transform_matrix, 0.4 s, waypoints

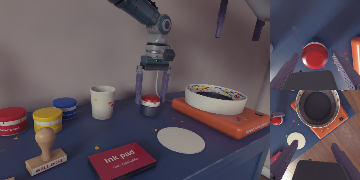R 348 28 1068, 0 0 -100, 0 -100 0, 80. L 372 235 851, 1 0 -100, 58 -81 1, 80. Camera -186 194 1037, 95 16 -28, 19 -98 8
right matrix: 1.000 0.000 0.000 0.348 0.000 -1.000 0.000 0.028 0.000 0.000 -1.000 1.068; gripper: 0.080
left matrix: 0.812 0.583 0.005 0.372 0.583 -0.812 -0.005 0.235 0.001 0.007 -1.000 0.851; gripper: 0.080

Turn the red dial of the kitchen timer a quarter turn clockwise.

left matrix: 0.808 0.589 -0.004 0.372 0.589 -0.808 0.004 0.235 -0.001 -0.005 -1.000 0.851; gripper: 0.070
